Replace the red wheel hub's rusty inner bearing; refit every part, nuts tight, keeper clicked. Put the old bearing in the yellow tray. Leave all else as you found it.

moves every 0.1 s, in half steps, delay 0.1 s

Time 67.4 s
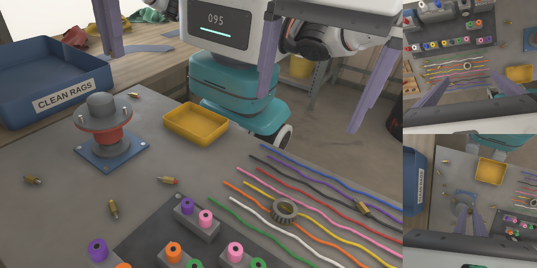C538 R455553396499600499573500432016e423510461 L540552339500600500423500564128e606516357

R479522563502590499500e469496565
R479530561500590500500e470500567
R479536561500590500500e473502568
R479542563499590498500e474504570
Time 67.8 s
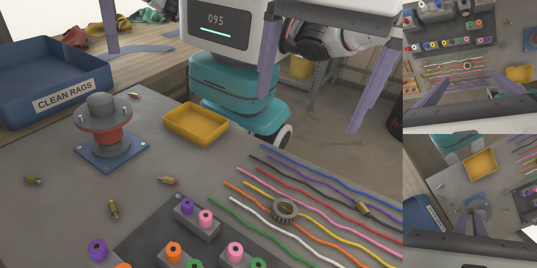C538 R450559411499600500505500400016e417510476 L540552339500600500423500564128e606517357

R481548563500590500500e475510569
R480560561500590500500e478516566
R480572559502586499500e479522563
R483582551502574499500e480528554
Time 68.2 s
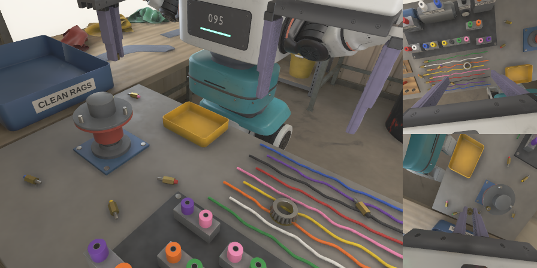C538 R447570423499600500449499414016e412513491 L540552339500600500423500564128e606516357

R487592540500558500500e481532541
R491600524500536500500e483536521
R496602511500518500500e484536503
R499602503e483538492
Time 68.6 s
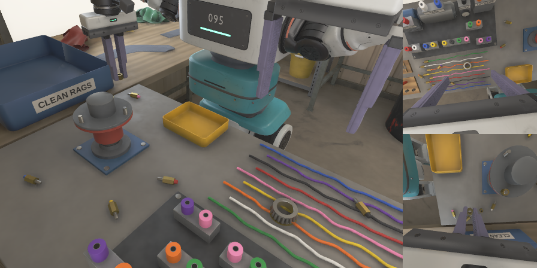C538 R444594431500600501421500439016e409521496 L540552339500600500423500564128e606517357

R500598500e486536487
R500580500e488532488
R500560500e492524491
R500542500e495514493
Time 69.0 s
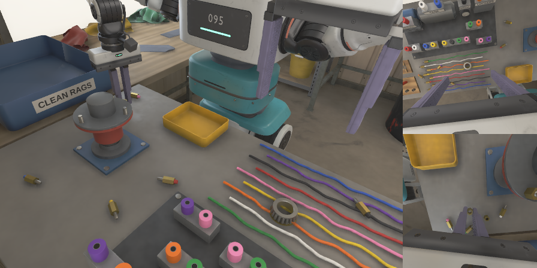C538 R444610431500600500420500440016e406528493 L540552339500600500423500564128e606516357

R500528500
R500512500
R500502500500500500514
hold
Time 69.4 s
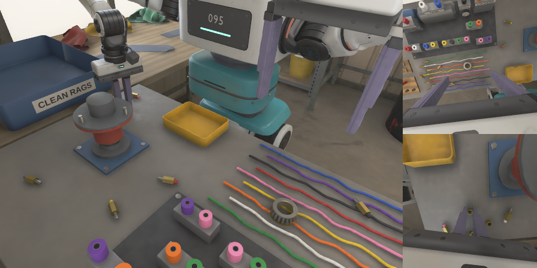C538 R444615431499600500420500440016e406529492 L540552339500600500423500564128e606516357

hold
hold
hold
hold
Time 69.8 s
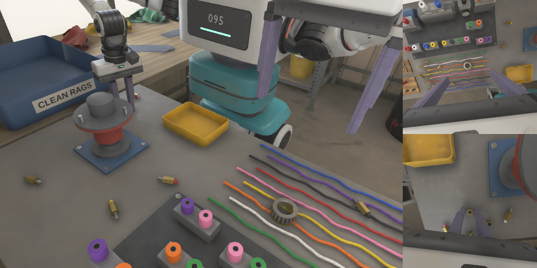C538 R444616431500600500420500440030e406529492 L540552339500600500423500564128e606516357

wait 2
R500486500
R499468498
R497444488500504500500
R495426474499508498494
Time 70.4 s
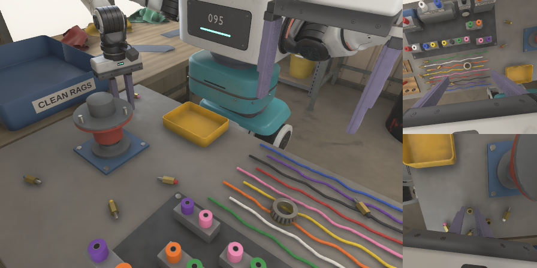C538 R444611431500600500420500440030e406526493 L540552339500600500423500564128e606516357

R492416456499512498500
R490416441500514500500e521456463
R489418433501516502500
R489418433500518500500
